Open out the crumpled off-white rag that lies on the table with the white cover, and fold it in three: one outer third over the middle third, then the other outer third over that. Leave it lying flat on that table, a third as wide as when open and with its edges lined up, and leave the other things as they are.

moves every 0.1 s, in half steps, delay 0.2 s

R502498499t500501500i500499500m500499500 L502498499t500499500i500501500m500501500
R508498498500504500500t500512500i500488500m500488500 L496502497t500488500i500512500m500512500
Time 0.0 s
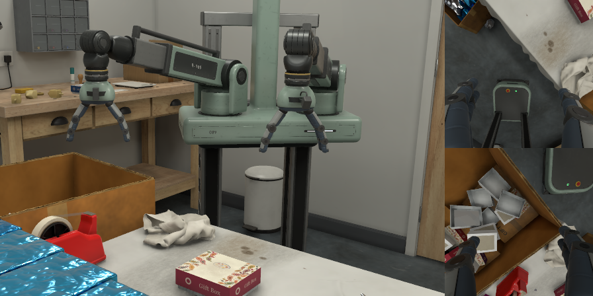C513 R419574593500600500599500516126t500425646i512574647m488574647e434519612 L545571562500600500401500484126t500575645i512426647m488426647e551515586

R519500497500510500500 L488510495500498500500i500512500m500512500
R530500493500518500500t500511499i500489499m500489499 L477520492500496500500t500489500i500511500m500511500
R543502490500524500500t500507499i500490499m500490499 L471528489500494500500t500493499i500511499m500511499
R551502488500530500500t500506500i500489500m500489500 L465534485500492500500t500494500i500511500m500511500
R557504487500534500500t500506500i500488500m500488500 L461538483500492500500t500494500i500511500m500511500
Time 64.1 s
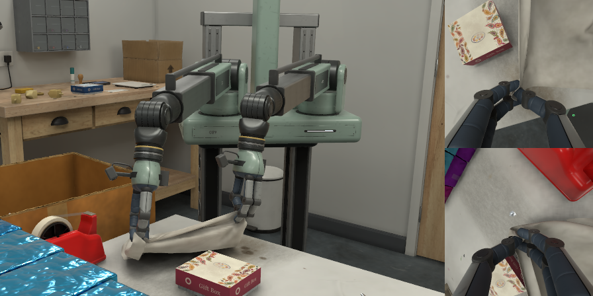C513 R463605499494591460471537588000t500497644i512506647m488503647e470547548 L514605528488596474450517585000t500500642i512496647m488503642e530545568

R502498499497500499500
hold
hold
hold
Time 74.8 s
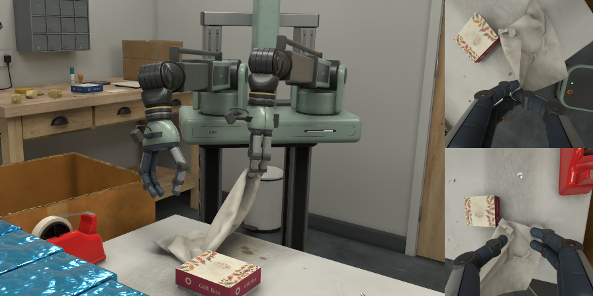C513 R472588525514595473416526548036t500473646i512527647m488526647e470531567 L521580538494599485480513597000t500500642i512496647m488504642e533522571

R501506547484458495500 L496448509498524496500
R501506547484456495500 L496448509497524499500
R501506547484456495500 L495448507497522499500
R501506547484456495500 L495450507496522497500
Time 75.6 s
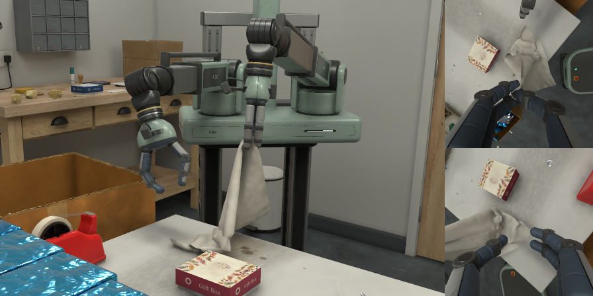C513 R473590540532589468406534498036t500473646i512527647m488526647e461536584 L519564541493598484507517598000t500500642i512496647m488504642e532509574

R503508544480458497500 L493452508496524497500
R503510544477460499500 L493456508496524497500
R504510541473464501500 L493460508496524497500
R505512538470466503500 L493462508495522498500
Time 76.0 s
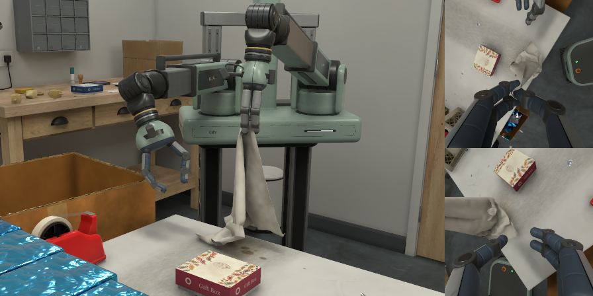C513 R473591548542585468410534473036t500473646i512527647m488526647e457539591 L518556542493598483520518596000t500500642i512496647m488504642e531502575

R505512538468466504500 L493464508495522498500
R506512536468466504500 L492464507495522498500
R506510536468466504500 L492464507496524497500
R504512537468468504500 L494464506496524497500
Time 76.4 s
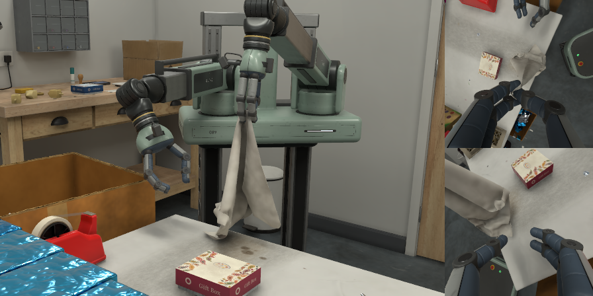C513 R474593554548580464417527451036t500473646i512527647m488526647e455543599 L517550543492598482532520593000t500500642i512496647m488504642e530497577

R504512537468468504500 L494464506496522497500
R504512537467466502500 L495464507496522497500
R505512534469466501500 L492464507495522498500
R505510529473470501500 L494468506495520498500
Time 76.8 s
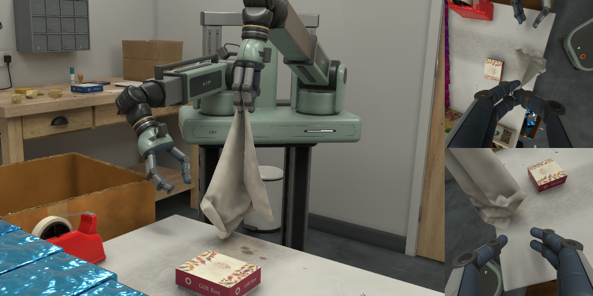C513 R475595560553574459427515433036t500473646i512527647m488526647e454548607 L515545544491598481544521587000t500500642i512496647m488504642e530493578

R505508525479476503500 L496474505496516497500
R502506517485484501500 L497482504
L499490503499506498500
R502500504
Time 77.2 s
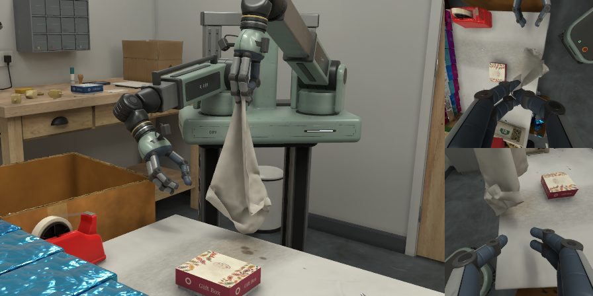C513 R476597565560568457440503420036t500473646i512527647m488526647e452552612 L514540545490597479554523581000t500500642i512496647m488504642e529489579

hold
hold
hold
hold
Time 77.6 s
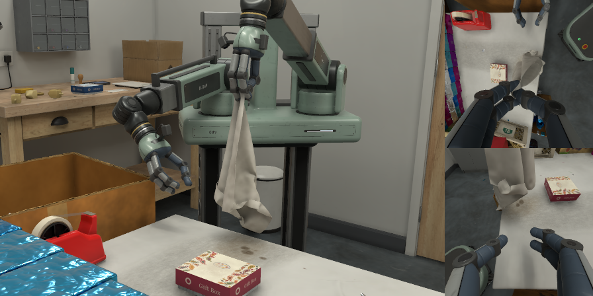C513 R476597566561567457443500418036t500473646i512527647m488526647e451553613 L514539545490597479556523580000t500500642i512496647m488504642e529488580

R500498500
hold
hold
hold
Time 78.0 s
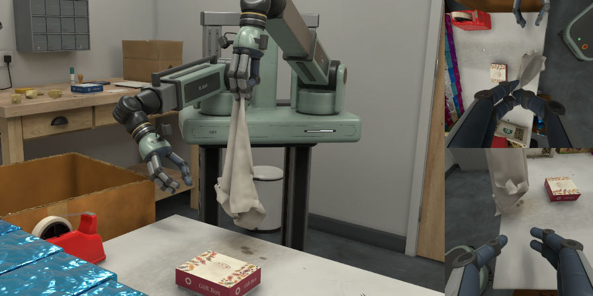C513 R476597566561567457443500418036t500473646i512527647m488526647e451553613 L514539545490597479556523580000t500500642i512496647m488504642e529488580

hold
hold
hold
hold
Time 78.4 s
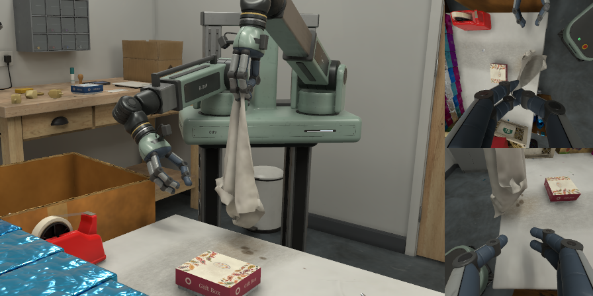C513 R476597566561567457443500418036t500473646i512527647m488526647e451553613 L514539545490597479556523580000t500500642i512496647m488504642e529488580

hold
hold
hold
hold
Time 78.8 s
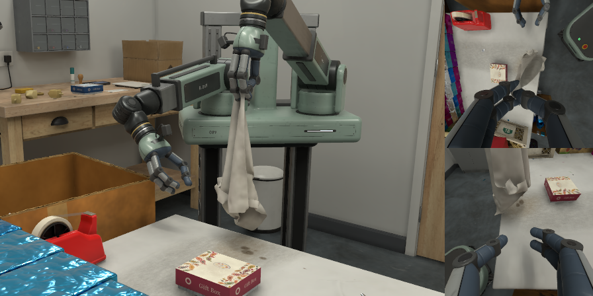C513 R476597566561567457443500418036t500473646i512527647m488526647e451553613 L514539545490597479556523580000t500500642i512496647m488504642e529488580

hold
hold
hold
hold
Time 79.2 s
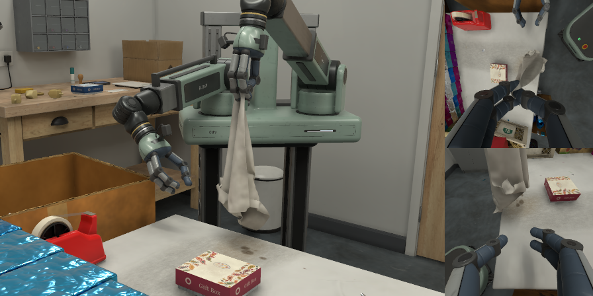C513 R476597566561567457443500418036t500473646i512527647m488526647e451553613 L514539545490597479556523580000t500500642i512496647m488504642e529488580

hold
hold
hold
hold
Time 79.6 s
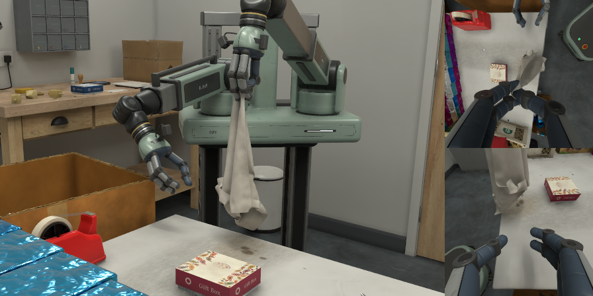C513 R476597566561567457443500418036t500473646i512527647m488526647e451553613 L514539545490597479556523580000t500500642i512496647m488504642e529488580

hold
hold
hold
R507496501495502496500
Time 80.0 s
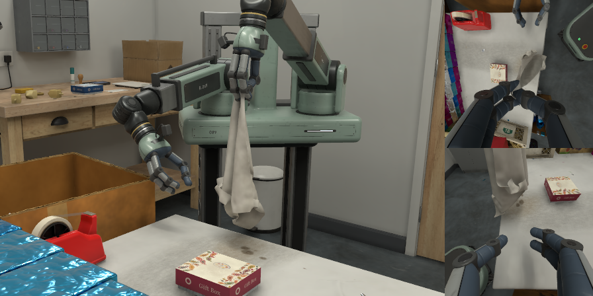C513 R476597566561567457443500418036t500473646i512527647m488526647e451553613 L514539545490597479556523580000t500500642i512496647m488504642e529488580

R514496501491502491500
R519494501485502485500
R523492501481502483500
R525492500479502482500
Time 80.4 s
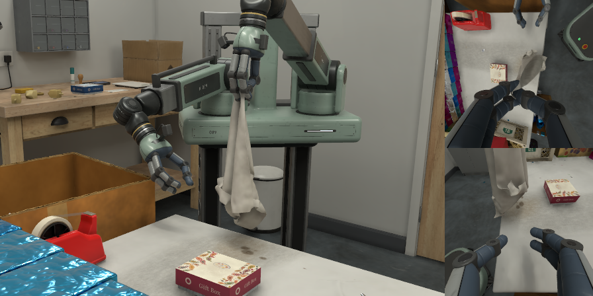C513 R477597566562564455442499418036t500473646i512527647m488526647e451554614 L514539545490597479556523580000t500500642i512496647m488504642e529488580

R525492500478504480500
R525492500479502482500
R521492500481502483500
R513494500
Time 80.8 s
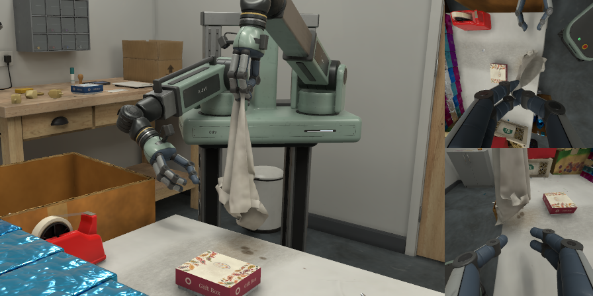C513 R481596565568552447441496419036t500473646i512527647m488526647e452558618 L514539545490597479556523580000t500499642i512496647m488504642e529488580

R507496501
hold
hold
hold
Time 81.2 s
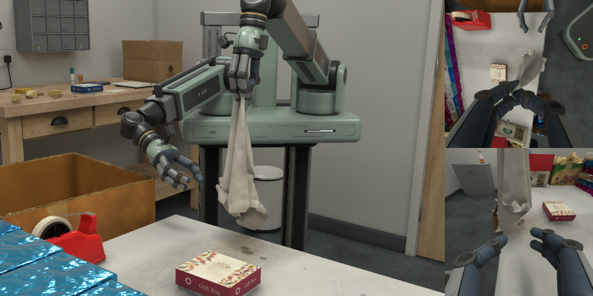C513 R483595565570544444440494420036t500473646i512527647m488526647e453562620 L514539545490597479556523580000t500500642i512496647m488504642e529488580

hold
hold
hold
hold
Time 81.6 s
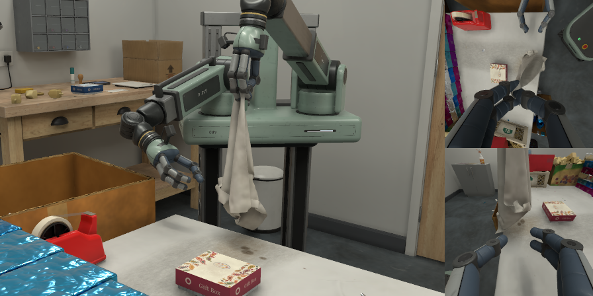C513 R483595565570544444440494420036t500473646i512527647m488526647e453562620 L514539545490597479556523580000t500500642i512496647m488504642e529488580

hold
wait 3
R502498499500498500500 L503498501499508498500
R501496497501496502500 L503498501499518498500
R501496497502492504500 L502496504497530495500
